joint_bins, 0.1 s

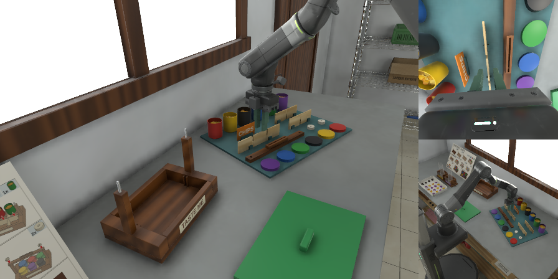R joints 9 61 67 0 52 -79, 648 -156 81, 0 0 -100, -94 33 0, 22. Torso joints 531. Base. Camera 292 687 526, 50 -72 -48, -84 -54 -5

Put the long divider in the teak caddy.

128 131 127 128 126 128 52 128 128 128 128
